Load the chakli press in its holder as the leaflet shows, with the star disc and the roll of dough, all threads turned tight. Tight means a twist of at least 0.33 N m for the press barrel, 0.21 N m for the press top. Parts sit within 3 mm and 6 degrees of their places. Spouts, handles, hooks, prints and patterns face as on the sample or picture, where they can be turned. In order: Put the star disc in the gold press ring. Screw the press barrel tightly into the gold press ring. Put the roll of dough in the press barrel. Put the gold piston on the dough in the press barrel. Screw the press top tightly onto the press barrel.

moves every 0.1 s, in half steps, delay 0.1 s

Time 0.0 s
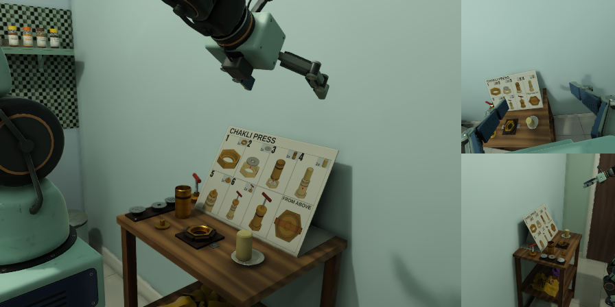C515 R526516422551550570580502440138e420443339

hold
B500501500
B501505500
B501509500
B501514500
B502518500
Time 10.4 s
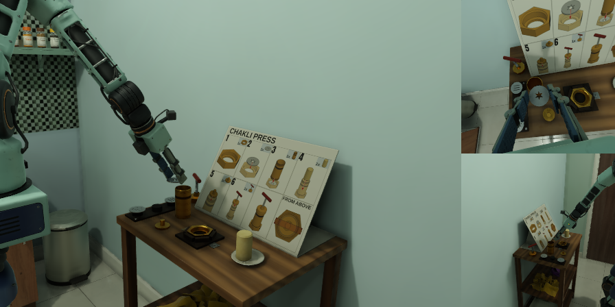C515 R463589514534584543578500438047e379464476

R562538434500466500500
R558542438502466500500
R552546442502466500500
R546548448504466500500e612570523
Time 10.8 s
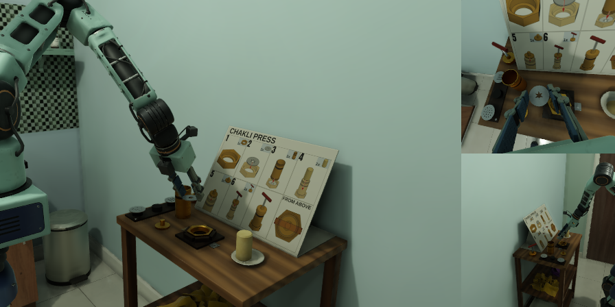C515 R476598500522584550592500460047e400475486

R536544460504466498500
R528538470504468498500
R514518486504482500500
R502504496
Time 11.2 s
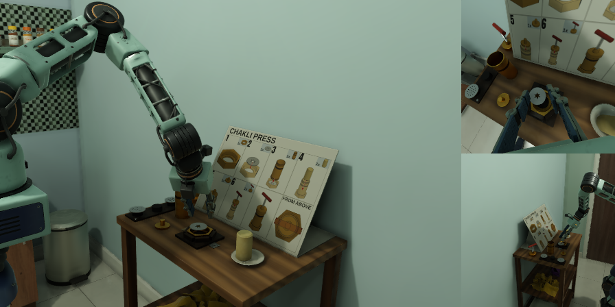C515 R484606492509582557599501483044e422489489

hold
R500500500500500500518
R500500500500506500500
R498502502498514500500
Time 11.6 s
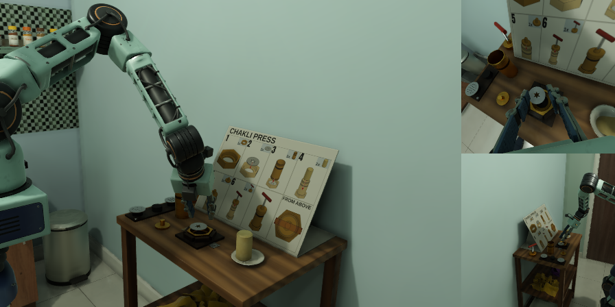C515 R484607492509582557599501484044e424490488

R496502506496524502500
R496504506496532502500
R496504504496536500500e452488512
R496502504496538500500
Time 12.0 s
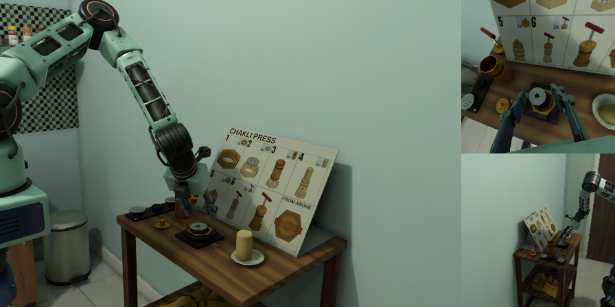C515 R483607493519583553593501464062e419487489

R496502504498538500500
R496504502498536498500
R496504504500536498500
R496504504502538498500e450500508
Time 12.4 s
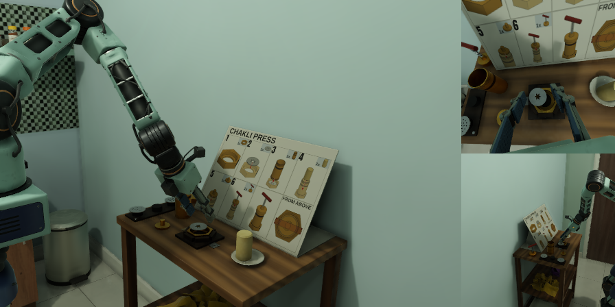C515 R482608494533584544580500440062e408484491

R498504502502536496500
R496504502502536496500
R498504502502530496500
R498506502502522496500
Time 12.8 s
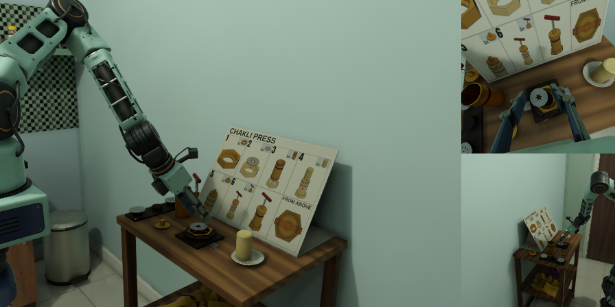C515 R482609494546582535560500420062e398484492

R500506502502512498500
R500502502
hold
hold
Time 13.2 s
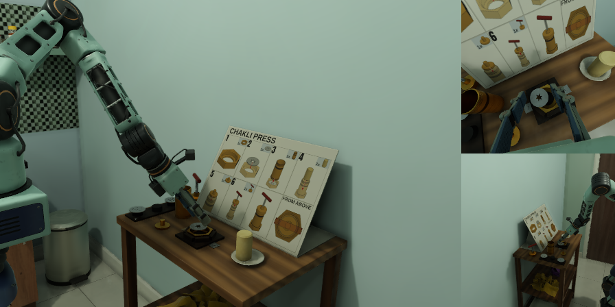C515 R482610495550581532554500416062e394486493

hold
R498512502500500500496
R496524504
R496524502
R498518500
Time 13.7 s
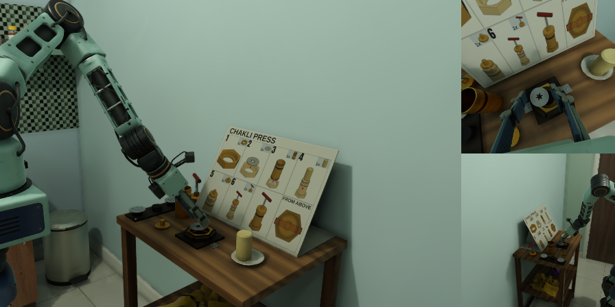C515 R481612495550581532554500416058e394488495

R500510500
hold
hold
R500500500500500500487
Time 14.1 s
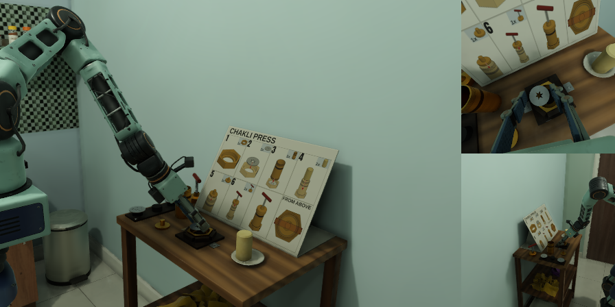C515 R481615495550581532554500416058e394491496

hold
hold
hold
hold
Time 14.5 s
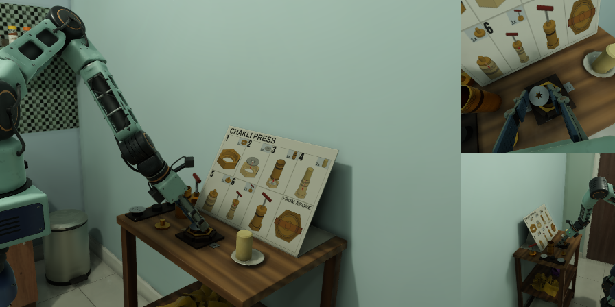C515 R481615495550581532554500416048e394491496

R500500498500500500495
hold
hold
hold
R504490492500498500500
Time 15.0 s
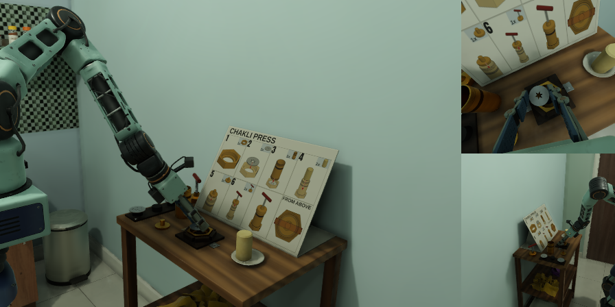C515 R481615495550581532554500416047e394491496

R506482482500496500500
R508484478500492500500
R506492480500490500500
R504498488500494500500
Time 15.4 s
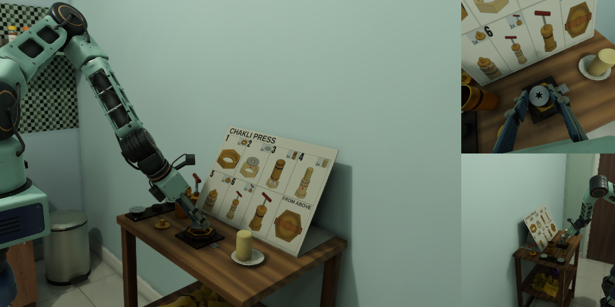C515 R482612492549581533557500418047e397489495

hold
hold
hold
hold
R500508500
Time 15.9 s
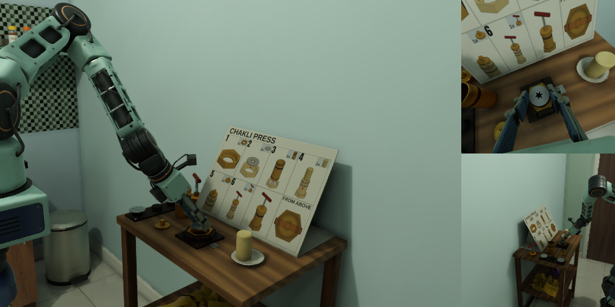C515 R482612490548581535559500419047e398489495

R500514498500498500500
R500512498
hold
hold
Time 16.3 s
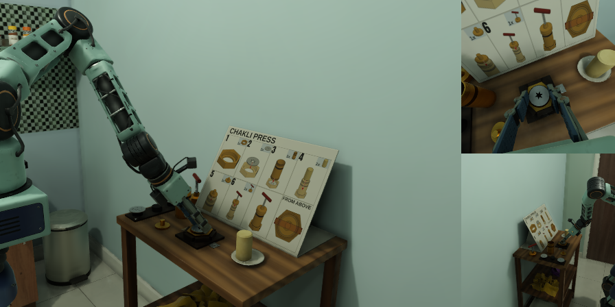C515 R483614490547581535560500420047e399492496

hold
R500500500500500500510
hold
hold
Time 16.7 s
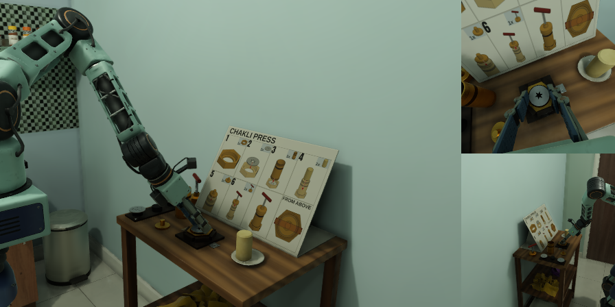C515 R483614490547581535560500420049e399492496

hold
hold
hold
R492486496
R484472490498498500510
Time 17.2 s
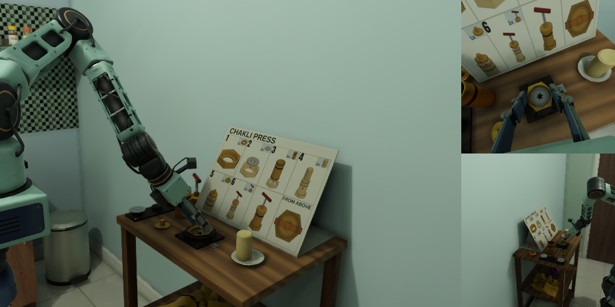C515 R482614490547581535560500420057e399492496

R480464494492492500500e476458480
R478462500486484502500e476446472
R478462510480478504500e482436462
R478466518476474504500
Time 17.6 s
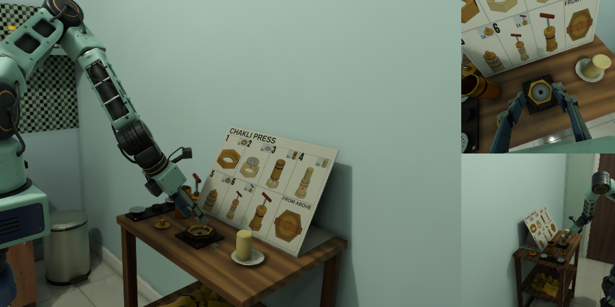C515 R478607489545583533565496424068e395483491

R480468528476470504500
R482472532476470506500
R486474536478472506500e524444448
R486476540480470506500e516462464
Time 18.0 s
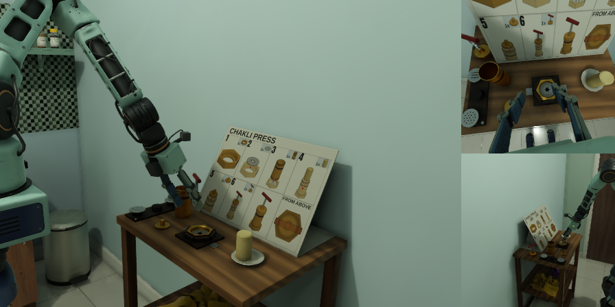C515 R474600494535590526580486441067e394468481

R486480542480468508500e498488490
R488482542480468508500e480512512
R488486542482468508500e474524524
R486488540482468510500
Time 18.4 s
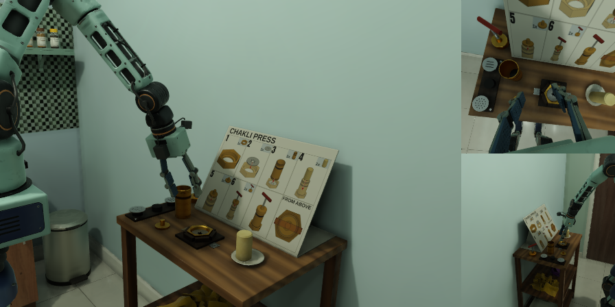C515 R471595503525595519592483464067e394465477

R488490542482466510500
R490492544484468510500
R490494544486468510500
R490496544486466512500
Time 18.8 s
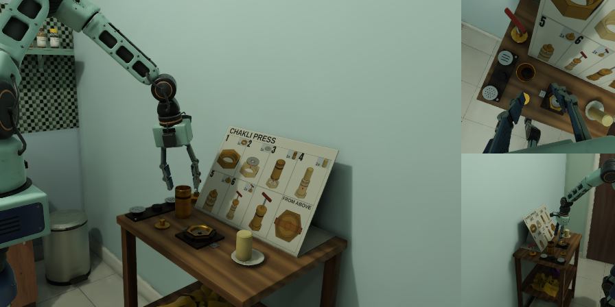C515 R468592512515598510599486490067e391471483

R490500546488466512500
R492504544490468512500
R494510532492476510500
R496514520494482508500
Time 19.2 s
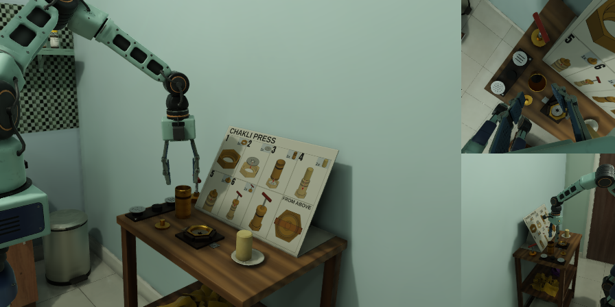C515 R466592522504600502599495516067e395477488

R498510510498490506500
hold
hold
hold
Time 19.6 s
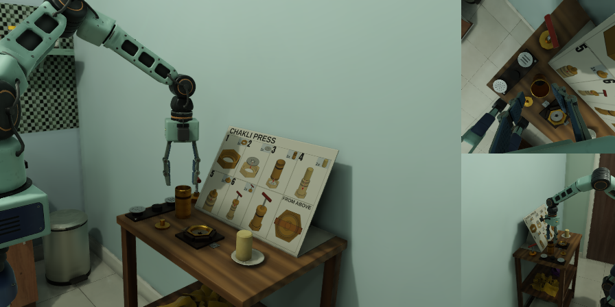C515 R466594525500600499597500524067e399481490

hold
R504516502
R508534504
R508540504
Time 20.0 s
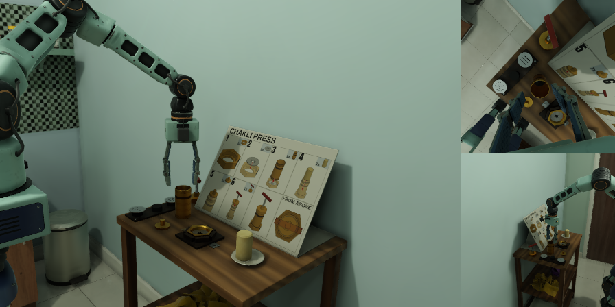C515 R466595525500600500597500524067e399481490

R502538502
R500530500
R500522500
hold
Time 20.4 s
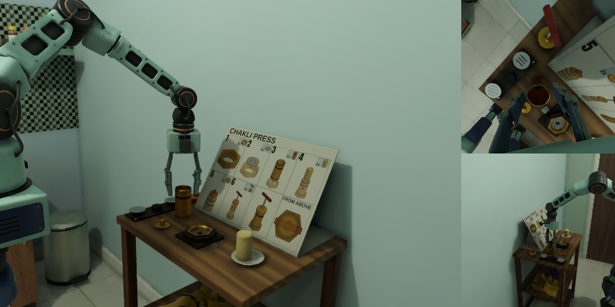C515 R467603526500600500597500524068e402486493

R500502500
R500500500502500498472
hold
R500500500500500500500
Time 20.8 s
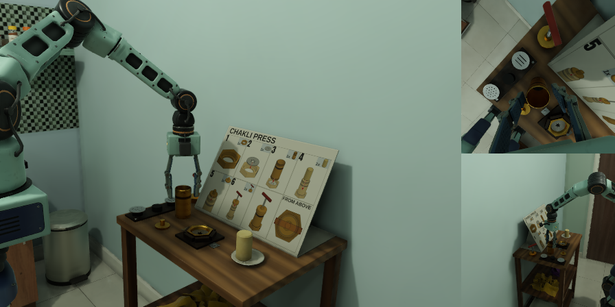C515 R468605526500600500597499524067e402486493

hold
hold
hold
hold
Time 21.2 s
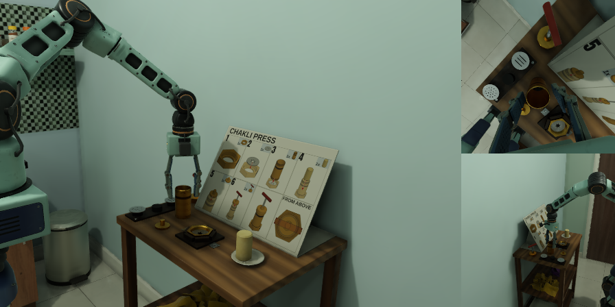C515 R468605526500600500597499524064e402486493

hold
hold
hold
hold
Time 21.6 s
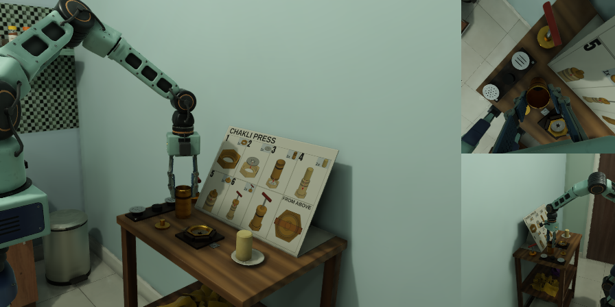C515 R467605526500600500597499524049e402486493

hold
R500484498
R502470496500498500500e492488494
R508464484500492500500
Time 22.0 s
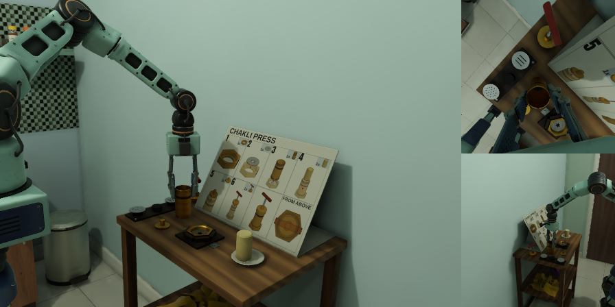C515 R467604525500600500597499524049e401485492

R514468470500482500500
R518472460500474500500
R520480458500470500500
R520484458500468500500
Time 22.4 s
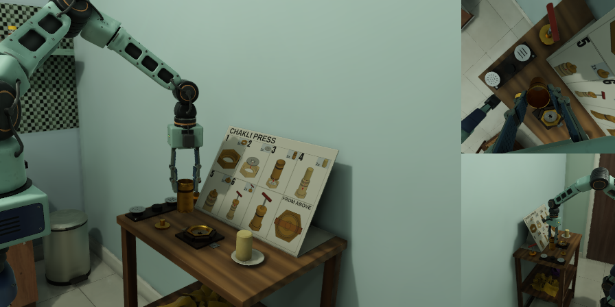C515 R470597520500600501593500536049e402480489

R520486458498468500500
R520488456498466500500
R522490456500466500500
R522492454500468500500
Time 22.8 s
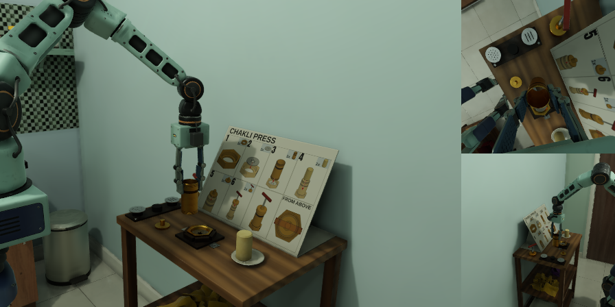C515 R475594510500600500581500558049e407474484

R520492456500468498500
R520494454498466498500
R520496456498468500500
R520502458500468500500
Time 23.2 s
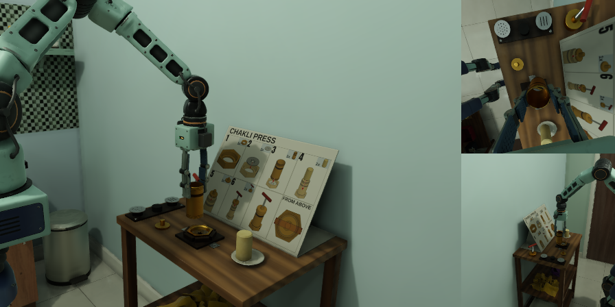C515 R479593500501600500563500577049e412470479

R520506460500468500500
R512510470500474500500
R508512484500480500500
R502508494500468500500e510502498
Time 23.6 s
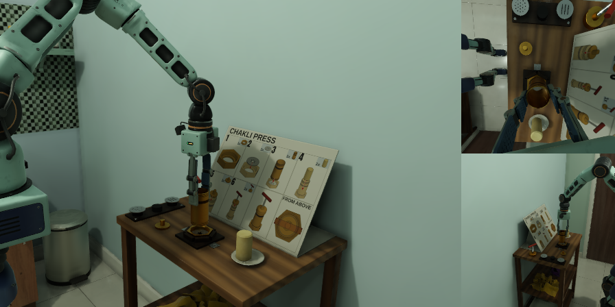C515 R483595492500600500544500590049e418468475

R502500498500450500500
R500498500500426498500
R500498500500406498500
R498498500500396500500
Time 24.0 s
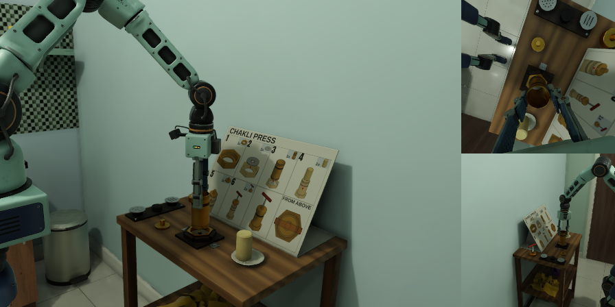C515 R483596491500600500507500600049e421467472

R500496500500396500500
R500496500500396498500
R500498502500396498500
R498498500500392500500
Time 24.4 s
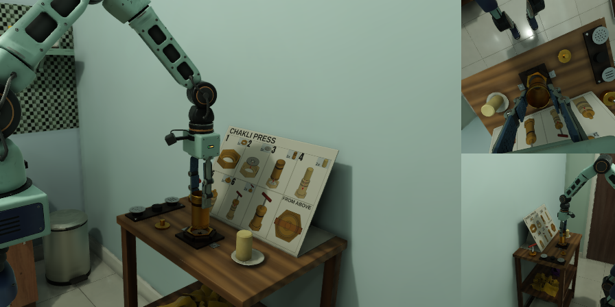C515 R483596491501600500433500575049e427464466

R500498500500392500500e522494476
R500496500500396498500
R498498502500396498500
R500498500500392500500
